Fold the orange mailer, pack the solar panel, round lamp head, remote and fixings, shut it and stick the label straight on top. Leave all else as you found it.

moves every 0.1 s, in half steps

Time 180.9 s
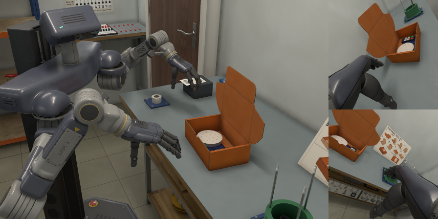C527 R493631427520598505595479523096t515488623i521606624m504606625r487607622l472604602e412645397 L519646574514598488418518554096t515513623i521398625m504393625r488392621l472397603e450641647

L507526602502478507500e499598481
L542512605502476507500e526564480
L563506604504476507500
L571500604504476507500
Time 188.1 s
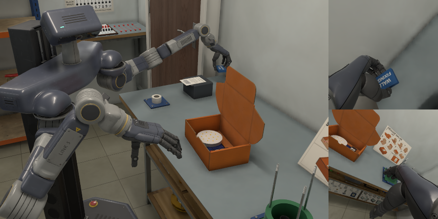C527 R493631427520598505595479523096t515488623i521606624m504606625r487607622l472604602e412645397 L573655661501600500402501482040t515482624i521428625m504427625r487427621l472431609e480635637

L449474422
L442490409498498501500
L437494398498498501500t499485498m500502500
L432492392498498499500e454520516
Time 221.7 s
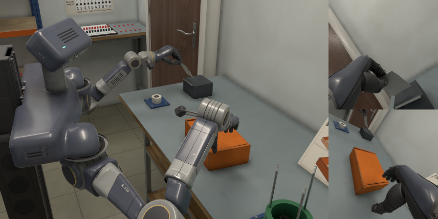C527 R542642466510597522537476590079t515500625i521594625m504593625r487594622l473595607e499632368 L516634624571562534444579473000t516457623i520447625m505446625r488451621l472449609e406672586

L497498497
hold
hold
L498498499
hold
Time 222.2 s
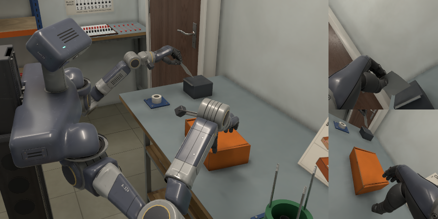C527 R542642466510597522537476590079t515500625i521594625m504593625r487594622l473595607e499632368 L516634624571562534444579473000t516457623i520447625m505446625r488451621l472449609e406672586

B499497502
Lt500489496i500510496 B496486507
B492472514
B489459521
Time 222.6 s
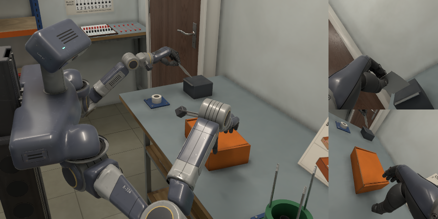C527 R542642464509597522535476591079t515500625i521594625m504593625r487594622l473595607e501633363 L513635621570562535445578472000t515457623i521447625m505446625r488451621l472449609e403672579

R499500487502500501500 B487450525
B486446527
B486447526
B487452524
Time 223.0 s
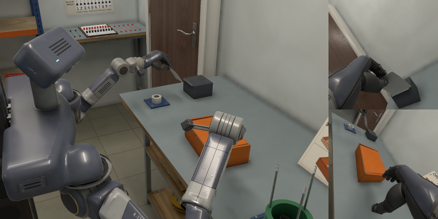C527 R544642448507597523527476593079t515500625i521594625m504593625r487594622l473595607e511633347 L502634603567562541447579468000t515458623i522447625m505446625r488451621l472449609e396672554

B490462520
R497498503 B493475513
B497489505
hold
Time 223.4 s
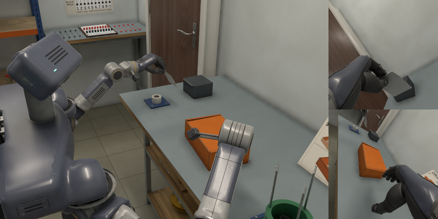C527 R546642441506597524524476594079t515500625i521594625m504593625r487594622l473595607e517633339 L497633594565562544449579466000t515458623i522447625m505446625r488451621l472449609e393672541

hold
hold
hold
hold
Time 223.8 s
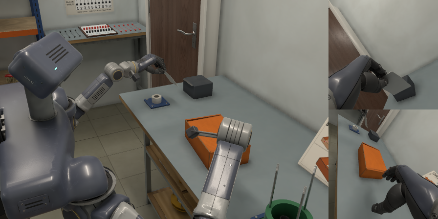C527 R545642442506597523523476594079t515500625i521594625m504593625r487594622l473595607e517633339 L497634595565562544449579466000t515458623i522447625m505446625r488451621l472449609e393672542

hold
hold
Rt500503500i500495500m500497500r500497500l500492502 L525500453500504500500
Rt500511500i500487500m500488500r500488500l500481503 L551498404500510500500
